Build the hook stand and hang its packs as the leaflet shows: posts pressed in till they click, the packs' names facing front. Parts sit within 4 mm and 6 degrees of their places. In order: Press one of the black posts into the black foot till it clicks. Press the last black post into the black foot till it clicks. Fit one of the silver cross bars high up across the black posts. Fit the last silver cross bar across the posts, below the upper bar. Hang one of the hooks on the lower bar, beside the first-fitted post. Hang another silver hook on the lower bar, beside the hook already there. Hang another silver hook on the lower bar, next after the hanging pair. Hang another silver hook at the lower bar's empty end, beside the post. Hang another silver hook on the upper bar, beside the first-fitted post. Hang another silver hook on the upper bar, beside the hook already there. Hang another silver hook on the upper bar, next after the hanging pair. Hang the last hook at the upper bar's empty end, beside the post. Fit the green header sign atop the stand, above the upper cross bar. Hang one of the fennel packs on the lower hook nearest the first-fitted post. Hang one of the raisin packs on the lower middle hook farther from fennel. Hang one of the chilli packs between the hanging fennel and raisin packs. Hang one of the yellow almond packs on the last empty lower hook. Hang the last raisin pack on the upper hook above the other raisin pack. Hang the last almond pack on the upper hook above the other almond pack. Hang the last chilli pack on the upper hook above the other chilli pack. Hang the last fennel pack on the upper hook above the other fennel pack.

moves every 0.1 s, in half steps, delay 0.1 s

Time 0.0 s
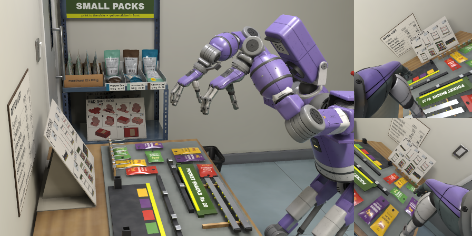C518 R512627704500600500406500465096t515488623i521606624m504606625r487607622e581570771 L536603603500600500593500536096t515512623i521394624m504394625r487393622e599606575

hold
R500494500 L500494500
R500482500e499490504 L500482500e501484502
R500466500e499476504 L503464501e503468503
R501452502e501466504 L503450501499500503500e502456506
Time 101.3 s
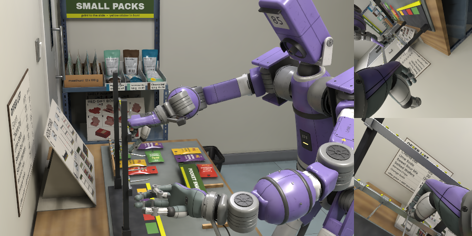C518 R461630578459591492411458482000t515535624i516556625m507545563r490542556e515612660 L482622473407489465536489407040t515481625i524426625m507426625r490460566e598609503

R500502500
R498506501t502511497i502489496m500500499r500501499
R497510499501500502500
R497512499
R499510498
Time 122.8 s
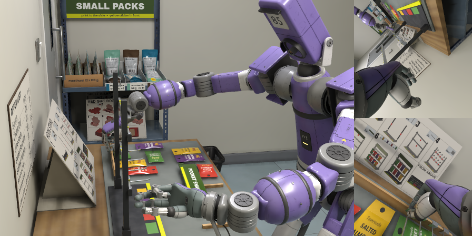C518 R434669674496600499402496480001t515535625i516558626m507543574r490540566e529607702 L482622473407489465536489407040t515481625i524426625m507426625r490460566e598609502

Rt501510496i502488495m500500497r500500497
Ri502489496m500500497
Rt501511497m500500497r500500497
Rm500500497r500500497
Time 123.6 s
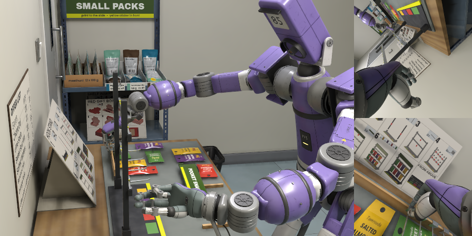C518 R434670674496600499402496480000t515536624i516557625m507544567r490540560e530607702 L482622473407489465536489407040t515481625i524426625m507426625r490460566e598609502

R500498500
R500482500m500500497r500501498
R502458499
R511440483496498501500
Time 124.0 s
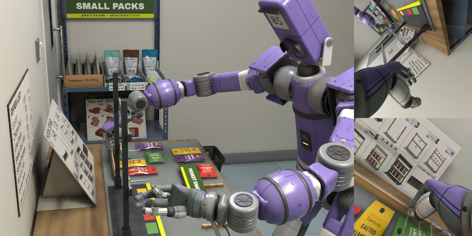C518 R434667674496600499402496480000t515536624i516557625m507544564r490542557e530607702 L482622473407489465536489407040t515481625i524426625m507426625r490460566e598609502

R523436462492496503500m500501499r500501499
R537442436489492504500
R547450413485488505500e514478522
R553454398483488506500
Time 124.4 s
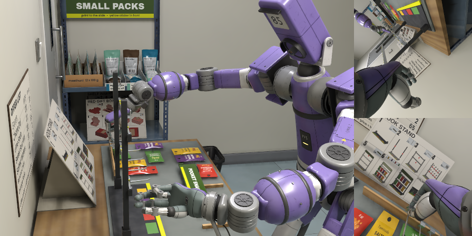C518 R440655664494600493403492477000t515536624i517557625m507545563r490542556e532603707 L482622473407489465536489407040t515481625i524426625m507426625r490460566e598609502

R554452396483490506500
R552454396485490505500
R552450396485492505500
R551450394487492507500
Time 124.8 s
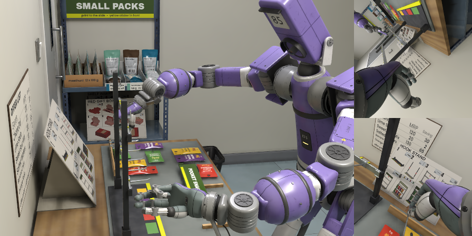C518 R451645642489598482406484471000t515536624i517557625m507545563r490543556e534600709 L482622473407489465536489407040t515481625i524426625m507426625r490460566e598609503

R550446395489494506500
R547446394490496508500
R546446396492496507500e468504458
R547444394494498508500
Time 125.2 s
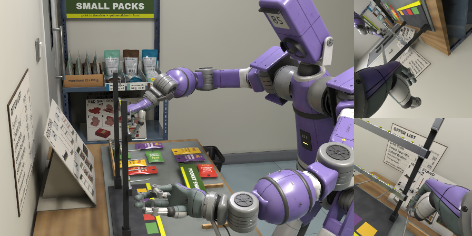C518 R460633619485595474408477469000t515536624i517557625m507545563r490543556e530602705 L482622473407489465536489407040t515481625i524426625m507426625r490460566e598609503

R546442396496500508500
R543442395496500508500
R541440396499502509500
R541438396501504510500t502510496r500501500
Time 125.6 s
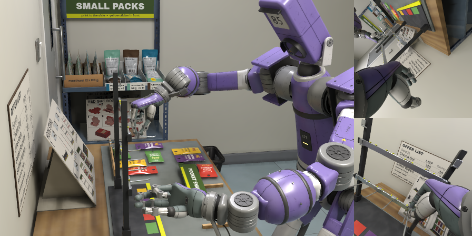C518 R469621597479594471409471470000t515536624i517557625m507545563r490543556e522604692 L482622473407489465536489407040t515481625i524426625m507426625r490460566e598609503

R541436396503506509500e460480387
R539436395505506509500e467468378
R538434393506508511500e476460368
R537434395508510510500e488454366
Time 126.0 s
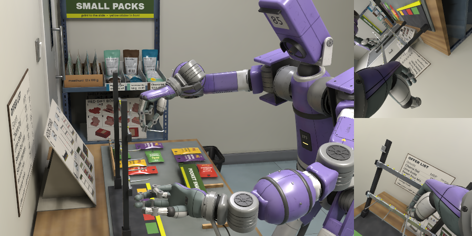C518 R477608575472593475410465473000t515536624i517557625m507545563r490543556e513600668 L482622473407489465536489407040t515481625i524426625m507426625r490460566e598609502

R535432396510512509500e502444363
R531430397510514511500e517436362
R524430396513516512500e532430363
R487454409512514509500
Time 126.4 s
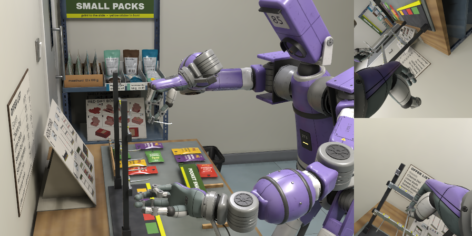C518 R483593554463592485411461479000t515536624i517557625m507545563r490543556e513589640 L482622473407489465536489407040t515481625i524426625m507426625r490460566e598608503

R443476431506508506500
R423498457501504504500
R431510478
R456510490499500503500
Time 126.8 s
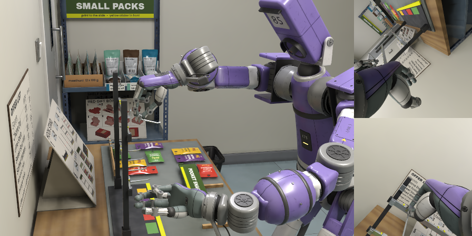C518 R473589541460591492411459482000t515536624i517557625m507545563r490543556e520581621 L482622473407489465536489407040t515481625i524426625m507426625r490460566e598609503

R482506498
R494502502
hold
hold
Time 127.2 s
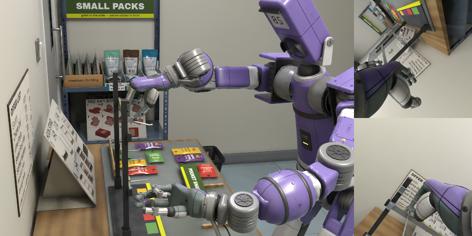C518 R469590540459591492411458482000t515536624i517557625m507545563r490543556e520581620 L482622473407489465536489407040t515481625i524426625m507426625r490460566e598609503

hold
hold
R500502500
R497506499
R497510499
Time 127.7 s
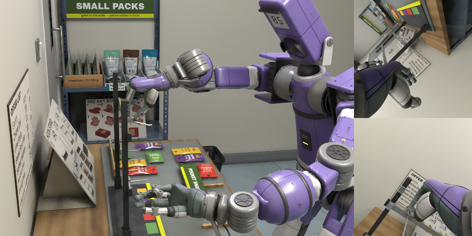C518 R469590540459591492411458482000t515536624i517557625m507545563r490543556e520581620 L482622473407489465536489407040t515481625i524426625m507426625r490460566e598609503

R497512499
hold
R497504499
R496502499499500498500
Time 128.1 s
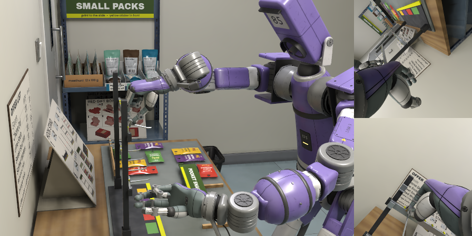C518 R468592540459591492411458482000t515536624i517557625m507545563r490543556e520583620 L482622473407489465536489407040t515481625i524426625m507426625r490460566e598609503

R490500497501500491500t503510497
R486498497505500477500
R486498497508500468500
R486502497508500463500
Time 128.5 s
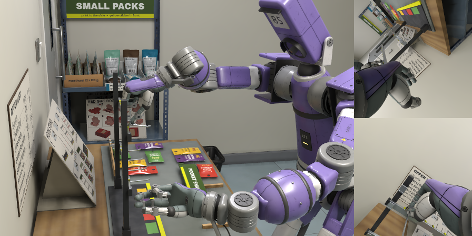C518 R467592540469595494407469482000t516535624i517556625m507545563r490543556e521581618 L482622473407489465536489407040t515481625i524426625m507426625r490460566e598609503

R489506498509500465500e541450454
R492510496507500472500e547450453
R494508500503500480500e547460453
R498510501502500487500e534478471
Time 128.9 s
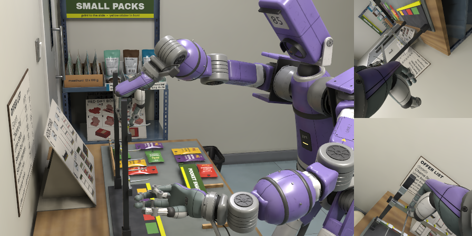C518 R466594539492600499402492480000t517535624i517556625m507545563r490543556e530571608 L482622473407489465536489407040t515481625i524426625m507426625r490460566e598609502

R498512501
R498512501501502497500
R500502500t500511497
hold
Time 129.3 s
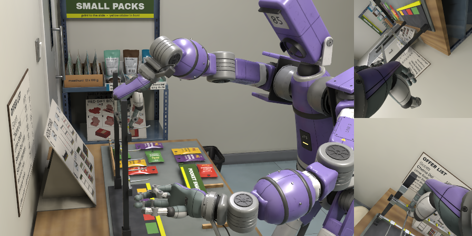C518 R466596540497600499402497481000t517536624i517556625m507545563r490543556e535569603 L482622473407489465536489407040t515481625i524426625m507426625r490460566e598609503

hold
hold
hold
hold
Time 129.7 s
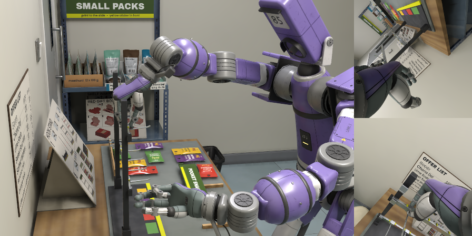C518 R466596540497600499402497481000t516536624i517556625m507545563r490543556e535568603 L482622473407489465536489407040t515481625i524426625m507426625r490460566e598609503

R499500503
hold
hold
R501500497
hold
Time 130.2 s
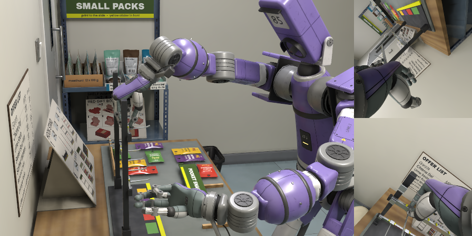C518 R465596540497600499402497481000t516536624i517556625m507545563r490543556e534569604 L482622473407489465536489407040t515481625i524426625m507426625r490460566e598609503

hold
hold
Rt501508498i501492498
Rt500503499i500497499
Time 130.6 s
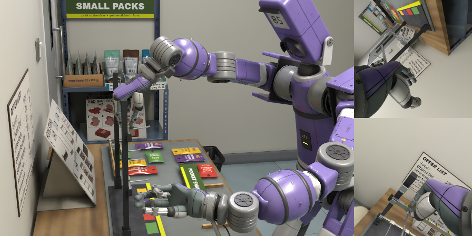C518 R466596540497600499402497481000t516536624i517556625m507545563r490543556e535569603 L482622473407489465536489407040t515481625i524426625m507426625r490460566e598609503

Rt500499500i500501500
Rt500499500
Rt500498500i500502500
Rt500498500i500502500
